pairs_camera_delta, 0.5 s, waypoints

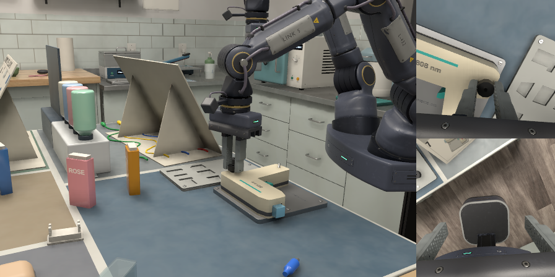R 140 -223 1204, -2 97 26, -5 -26 96, 110. L 55 58 871, -1 96 26, -71 -19 67, 23. Base. Camera 1195, 2 -97 -26

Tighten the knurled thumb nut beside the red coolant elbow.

R: position x=+0 y=+0 z=+0 | L: position x=+0 y=+0 z=+0 rotation rx=-1.1 ry=+65.4 rz=+17.9 grip=-6 | base forward=+0 left=+0 turn_left=+0.0
